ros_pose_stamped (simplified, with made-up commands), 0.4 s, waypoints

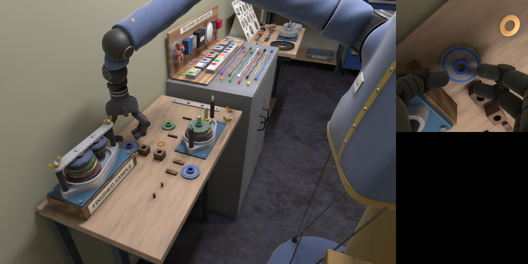R 872 -22 48, -1 0 -100, -78 -62 1, 35, tips 0 -29 159, 15 28 160, -15 28 160. Base. Camera 468 725 656, 15 -80 -58, -98 -19 0
pose: {position: {x: 0.8720, y: -0.0216, z: 0.0476}, orientation: {x: 0.901, y: -0.434, z: -0.003, w: 0.004}}
gripper: {position: 0.0349}
thumb: {thumb_x: 0.0000, thumb_y: -0.0292, thumb_z: 0.1587}
index: {index_x: 0.0152, index_y: 0.0282, index_z: 0.1599}
middle: {middle_x: -0.0152, middle_y: 0.0283, middle_z: 0.1599}
base: {forward: 0.0000, left: 0.0000, turn_left: 0.000}

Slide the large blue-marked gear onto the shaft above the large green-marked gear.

pose: {position: {x: 0.8731, y: -0.0226, z: 0.0221}, orientation: {x: 0.901, y: -0.434, z: 0.002, w: 0.001}}
gripper: {position: 0.0351}
thumb: {thumb_x: 0.0000, thumb_y: -0.0293, thumb_z: 0.1587}
index: {index_x: 0.0152, index_y: 0.0283, index_z: 0.1599}
middle: {middle_x: -0.0152, middle_y: 0.0284, middle_z: 0.1599}
